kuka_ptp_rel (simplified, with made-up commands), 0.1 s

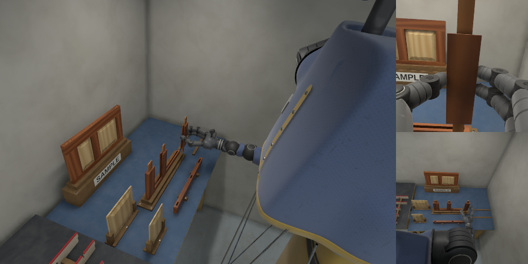R joints -33 -1 23 119 -19 5 100, 546 -405 203, 100 -2 0, -2 -100 -1, 39, tips 0 -32 176, 15 29 178, -15 29 178. Torso joints 931. Base. Camera 246 601 972, 19 -80 -58, -95 -30 11

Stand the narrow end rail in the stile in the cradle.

PTP_REL {A1 0.44, A2 0.09, A3 -0.10, A4 -0.32, A5 0.04, A6 -0.16, A7 -0.08}
GRIP(24.1)
